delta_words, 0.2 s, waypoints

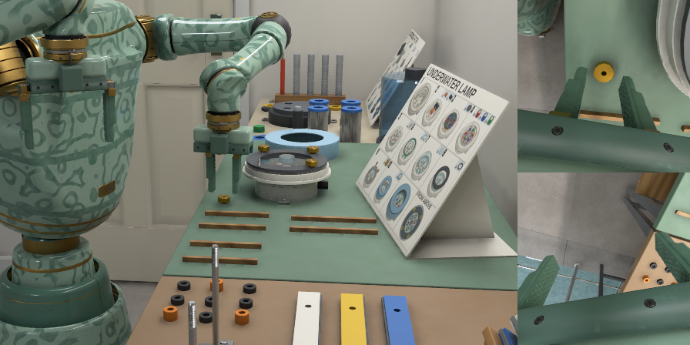R -288 282 1159, -1 100 0, 91 1 41, 110. L -68 463 1491, 0 100 0, 98 0 -19, 38. Base. Camera 1319, 0 28 96, 100 0 0

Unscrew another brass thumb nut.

R right 0 L right 1 up 31 away 2 cw 24 B500500500
